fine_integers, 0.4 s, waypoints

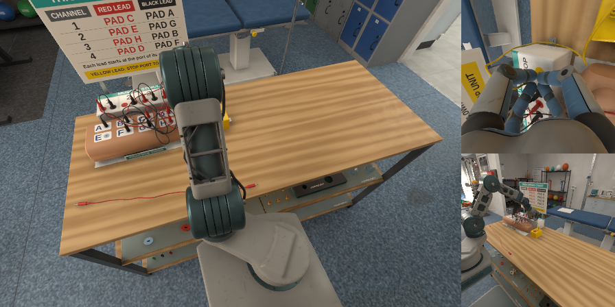R 736 90 950, 61 1 -79, -56 71 -42, 8, tips 0 -16 157, 10 0 154, 0 11 154, -16 0 157. Base. Head -18 56. Camera 7 141 1526, 53 -17 -83, -31 -95 0
73626,8953,94985,-9518,23218,-3138,826,0,-1609,15660,1030,0,15418,0,1118,15425,-1634,0,15658,0,0,0,-3161,9745

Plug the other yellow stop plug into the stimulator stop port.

73639,8894,94863,-9538,23243,-3116,0,0,-709,15260,230,0,15018,0,318,15025,-234,0,14958,1,4,6,-3143,9741
